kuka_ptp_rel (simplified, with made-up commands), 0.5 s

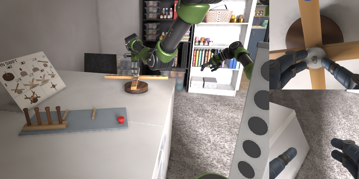R joints 31 -16 126 51 -82 63, 482 -330 146, 68 -18 -71, -26 -97 0, 59, tips 0 -39 145, 12 37 146, -12 37 146. L joints -6 35 68 26 -72 140, 718 105 129, 0 -1 -100, 70 -71 0, 23, tips 0 21 145, 12 -20 147, -12 -20 147. Torso joints 588. Base. Camera -390 728 511, 81 -45 -37, -49 -87 -1

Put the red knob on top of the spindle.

R: GRIP(60.1)
L: GRIP(35.2)
L: SET_thumb({thumb_x 0.0, thumb_y 11.0, thumb_z 2.8})
L: SET_index({index_x 0.0, index_y -10.7, index_z 1.3})
L: SET_middle({middle_x 0.0, middle_y -9.2, middle_z 1.4})
